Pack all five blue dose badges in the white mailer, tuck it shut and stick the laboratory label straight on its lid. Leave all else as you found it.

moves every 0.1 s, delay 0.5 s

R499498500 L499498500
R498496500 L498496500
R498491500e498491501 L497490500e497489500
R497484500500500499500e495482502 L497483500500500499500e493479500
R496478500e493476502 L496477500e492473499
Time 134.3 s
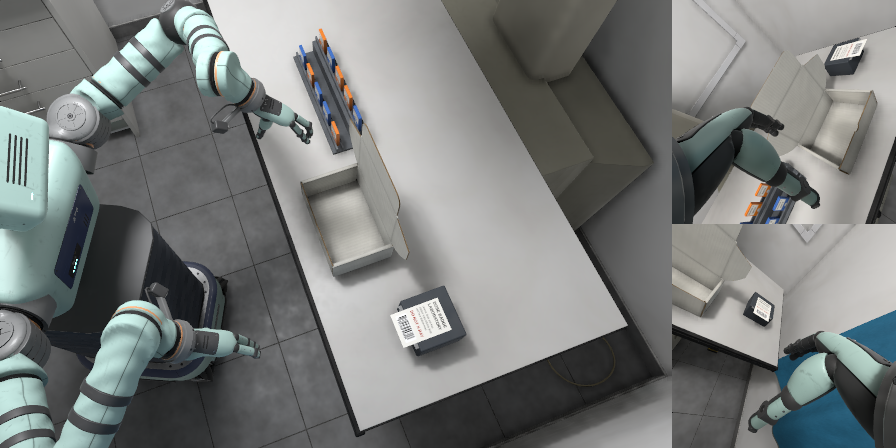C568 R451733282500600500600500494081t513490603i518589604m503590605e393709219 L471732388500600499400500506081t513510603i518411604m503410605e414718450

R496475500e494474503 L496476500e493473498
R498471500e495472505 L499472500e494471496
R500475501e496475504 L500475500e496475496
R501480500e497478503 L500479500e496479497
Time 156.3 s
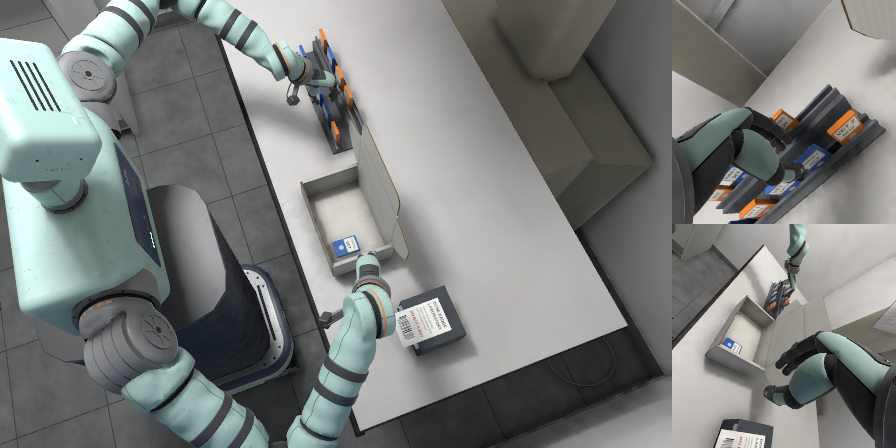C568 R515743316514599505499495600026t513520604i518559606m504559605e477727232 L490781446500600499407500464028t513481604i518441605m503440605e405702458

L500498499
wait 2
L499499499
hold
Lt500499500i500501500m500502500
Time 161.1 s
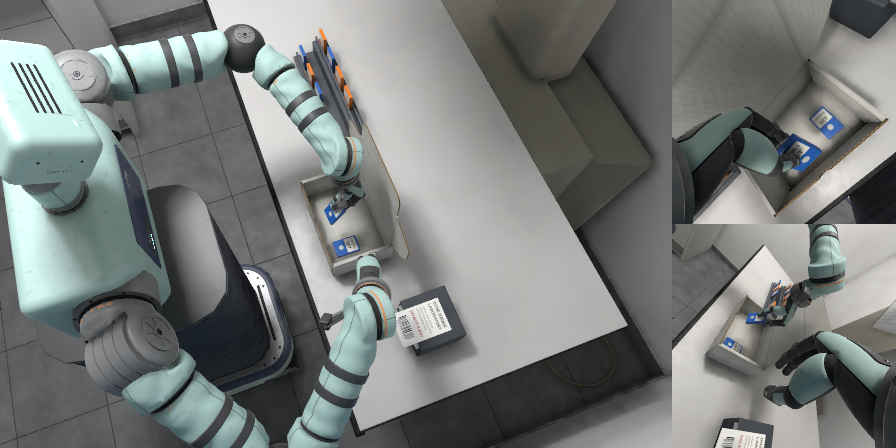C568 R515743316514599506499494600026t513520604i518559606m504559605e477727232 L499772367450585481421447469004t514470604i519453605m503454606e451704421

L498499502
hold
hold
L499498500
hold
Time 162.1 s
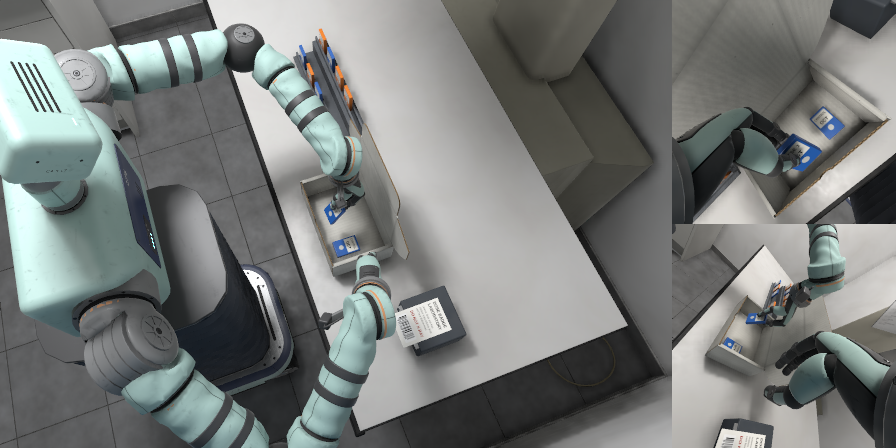C568 R515743316514599506499494600026t513520604i518559606m504559605e477727232 L499772367451585480421447469004t514470604i519453605m503454606e451704421

L496530500t501485495i498511495
L497520500
L498513500
L499508500t501492497i500506498m500503498
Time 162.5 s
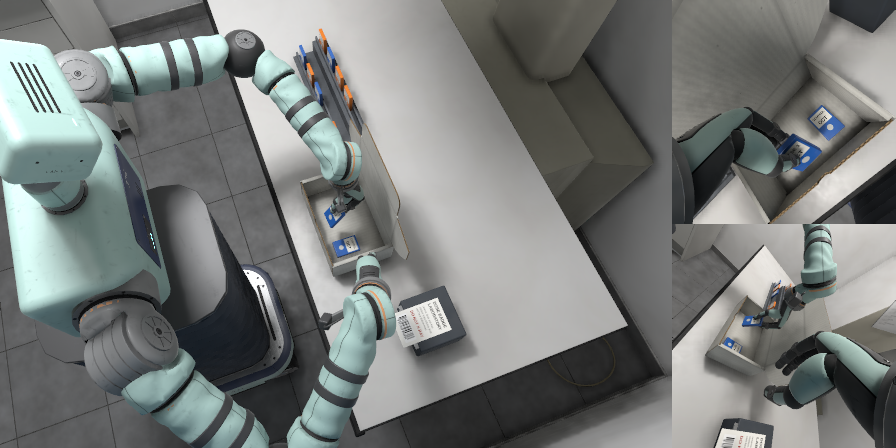C568 R515743316514599506499494600026t513520604i518559606m504559605e477727232 L499778367451585480421447469004t514470604i519453605m503454606e450708420

Lt500499500i501500500m500499500
L500500502501500498500t500501500i501499500m500498500
L502501502501500497500t500501500i501498500m500498500
L503502502501500497500t500501500i500498500m500498500
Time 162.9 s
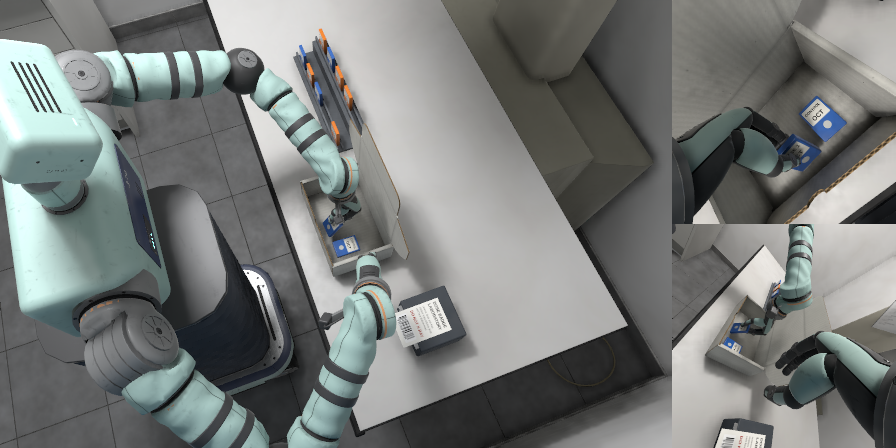C568 R515743316514599506499494600026t513520604i518559606m504559605e477727232 L498792367450585480421447469004t513470604i517454605m503454606e449717417

L504502502501500496500t500502499i500497500m500497500
L505503502502500495500t500508500i500491500m500490500
L505503503502500495500t500513500i500487500m500486500
L505503503501500495500t500513500i500486500m500486500
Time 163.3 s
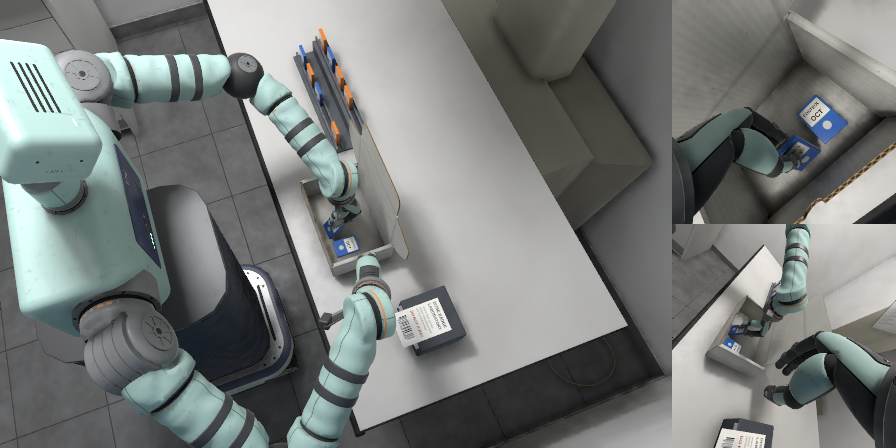C568 R515743316514599506499494600026t513520604i518559606m504559605e477727232 L498795367451585481420448469007t513472605i518452605m503453606e448718416

L505503503501500496500
L503501502501500497500
L501499501
hold
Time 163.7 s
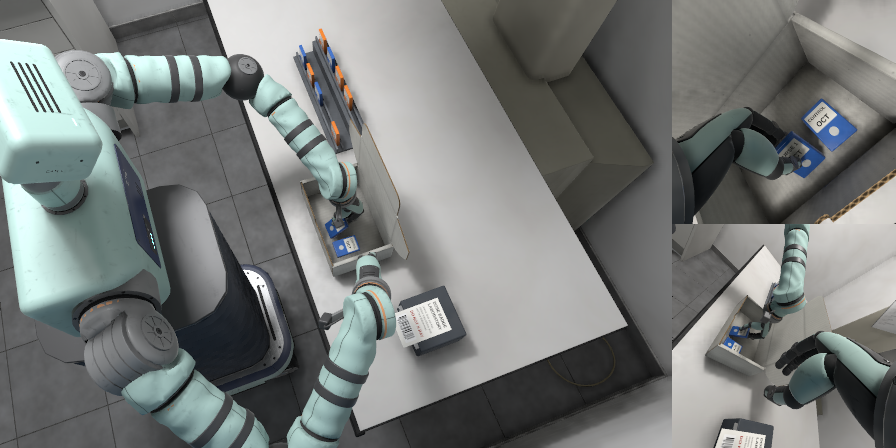C568 R515743316514599506499494600026t513520604i518559606m504559605e477727232 L500797368456588483418453468013t513474604i518448605m503448606e448719415

hold
hold
L497488500501500496500
L496476500503500492500
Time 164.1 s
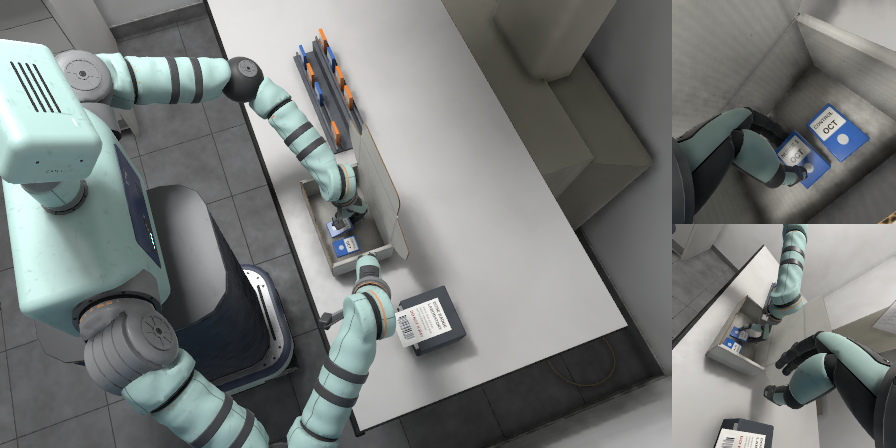C568 R515743316514599506499494600026t513520604i518559606m504559605e477727232 L503798369461591485415459467039t513486604i518435605m503435606e448720415

L495463499504500488500
L493454500505500486500t500497500i500503500m500504499e502472518
L489457509505500486500t500495500i500505500m500506499
L487464521505500488500i500505500m500505500
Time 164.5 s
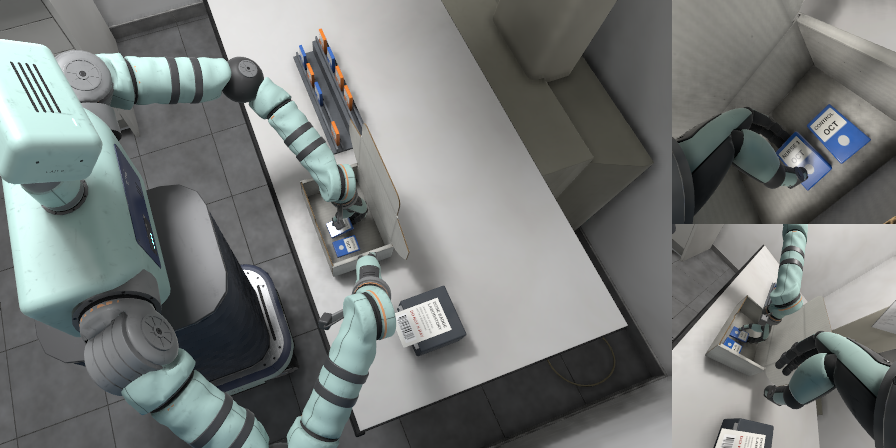C568 R515743316514599506499494600026t513520604i518559606m504559605e477727232 L503798369462591485415459467040t513487604i518434605m503435606e448720415

L485477534504500492500t500499500i500501500m501500500
L483488545502500495500t500495499i500504499m500501499
L481493550501500496500t499499500i500501500m500501500
L481494550502500497500t500497500i500503500
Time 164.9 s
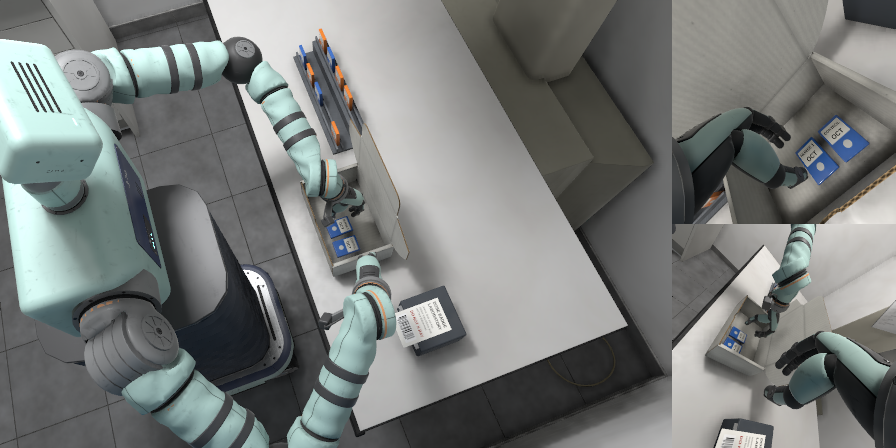C568 R515743316514599506499494600026t513520604i518559606m504559605e477727232 L502784369478597491409476465039t513487604i518435605m503435606e448711422

L481493549502499497500t500492499i499506499m500503500e466486531
L482493548502499497500t500500501i499500500m500501500
L484494548502500497500i500498500
L487497549501500497500
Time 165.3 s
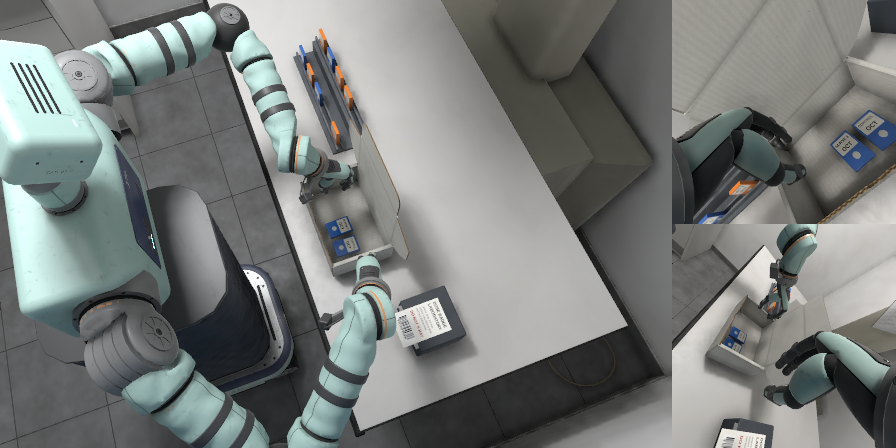C568 R515743316514599506499494600026t513520604i518559606m504559605e477727232 L496773382492600496407491464031t513483604i518439605m504439605e440704437

L491499550t500502500m500499500
L494501551
L497502552e478488508
L498503551e481490506
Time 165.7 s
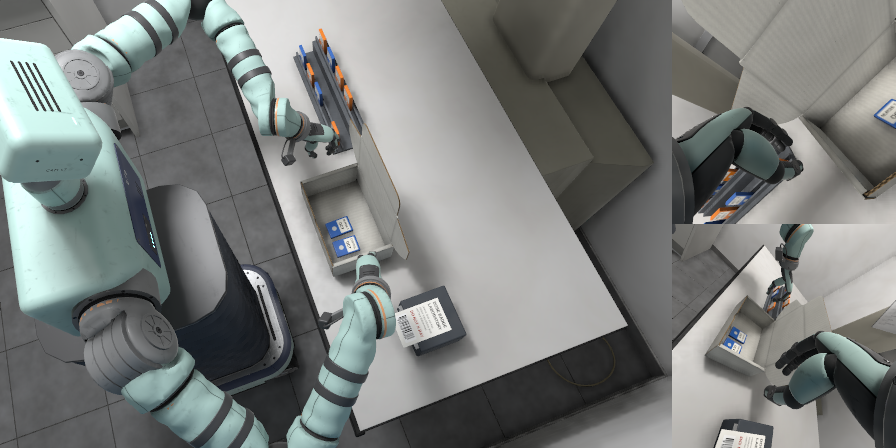C568 R515743316514599506499494600026t513520604i518559606m504559605e477727232 L488771404497600499407497464022t513477604i517444605m503442605e424699451

L499503550e486491504
L499504549
L500510547
L501517541
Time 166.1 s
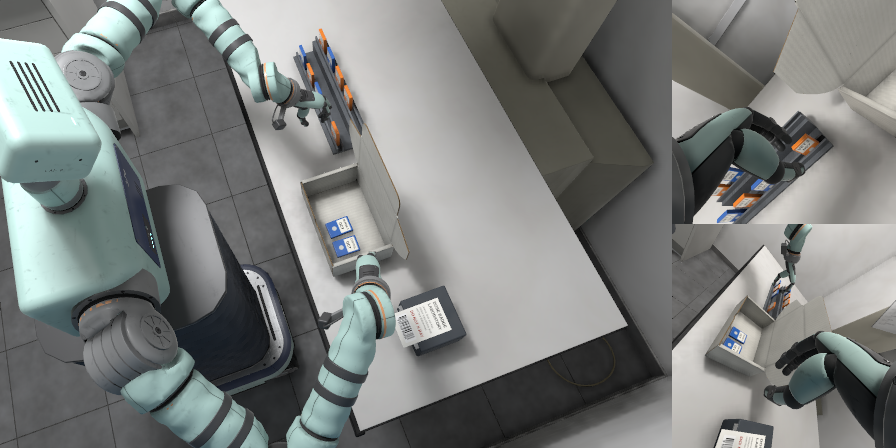C568 R514743316514599506499494600026t513520604i518559606m504559605e477727232 L484771426500600499407500464028t513481605i518440605m503441605e408694458

L503520526
L503518510
L501511501
L500502499
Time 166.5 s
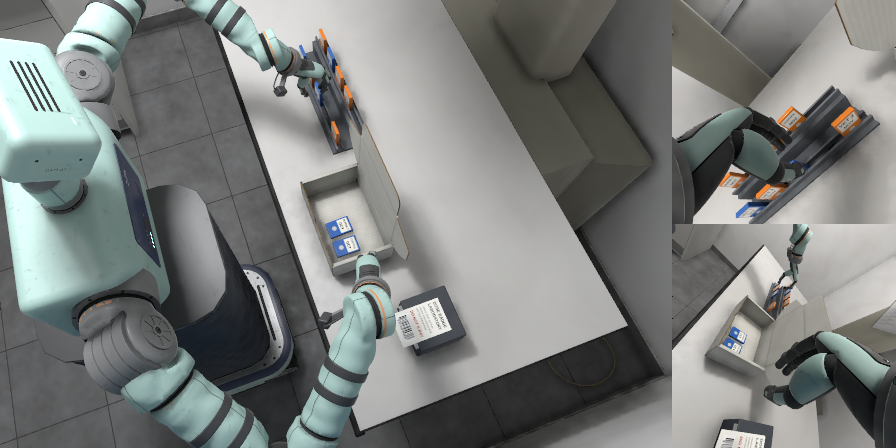C568 R515743316514599506499494600026t513520604i518559606m504559605e477727232 L483773449500600499407500464028t513481605i518440605m503440605e401690460

hold
hold
hold
hold
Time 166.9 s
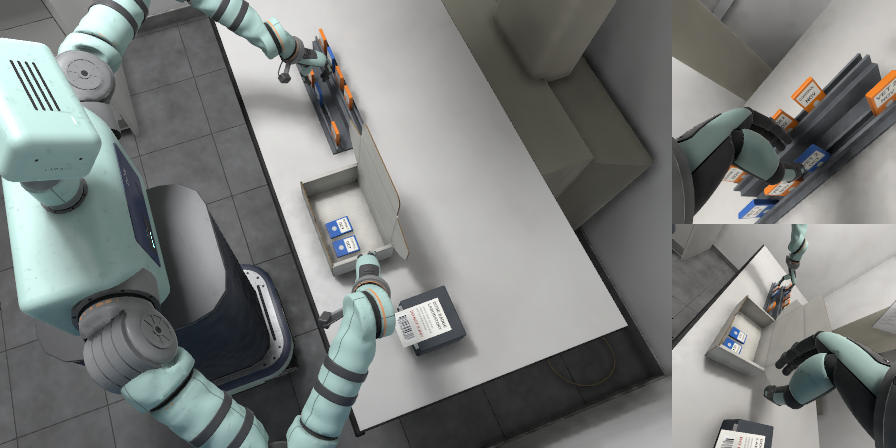C568 R515743316514599505499495600026t513520604i518559606m504559605e477727232 L484781461500600499407500464028t513481605i518440605m503440605e402694460

hold
L500498498
hold
hold
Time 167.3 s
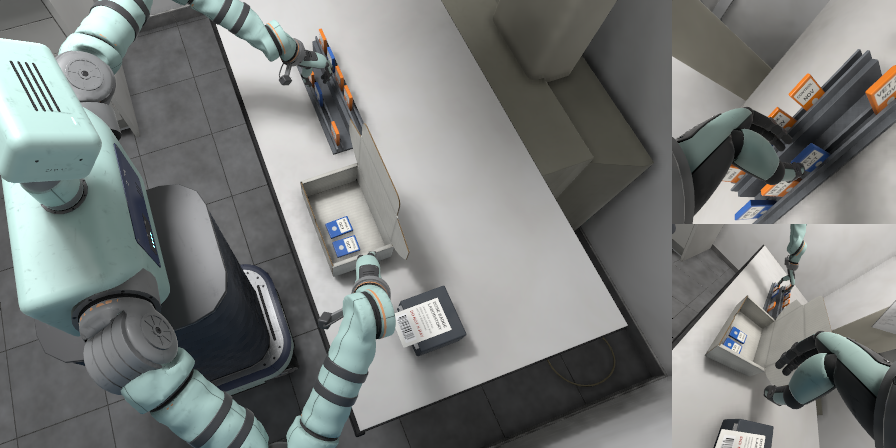C568 R514743316514599505499495600026t513520604i518559606m504559605e477727232 L484782461500600500407500464028t513481605i518440605m503440605e402695460

hold
L499505500t500497499i500501500
L499511500t500492498i500504499m500502499
L499514499t500497500i500501500m500501500
L499515499t500494499i500503500m500502500
L499514500t500500501i500503501m500503501
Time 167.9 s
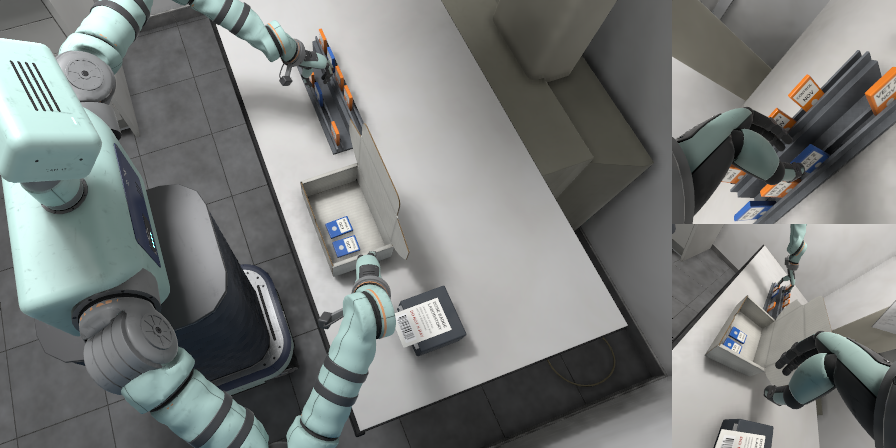C568 R515743316514599506499495600026t513520604i518559606m504559605e477727232 L484782461500600500407500464028t513481605i518440605m503440605e403695460

L499511499t500498501m500504501
L499506499t500499501i500504500m500504500
Lt500497500i500506500m500505500
Lt500495500i500506500m500506500
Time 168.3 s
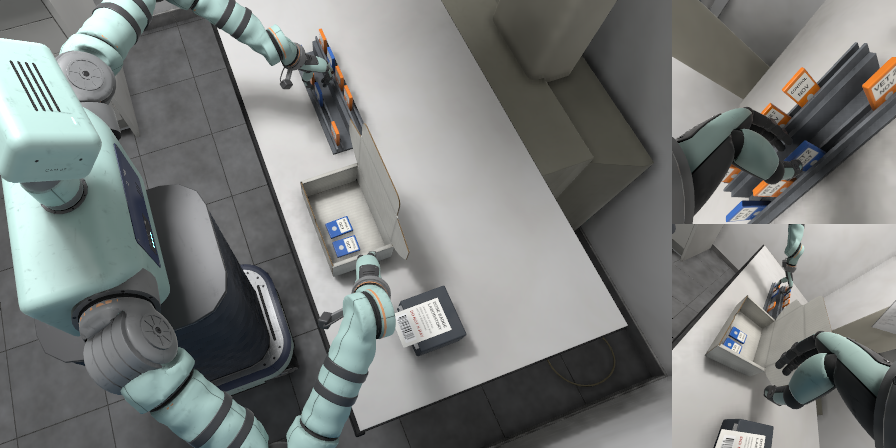C568 R515743316514599505499495600026t513520604i518559606m504559605e477727232 L484787461500600499407500464021t513476603i518443605m503442604e403698459

Li500505500m500505500
Lt500496500i500506500m500506500
Lt500495500i500506500m500506500
Lt500499499i500502499m500501499
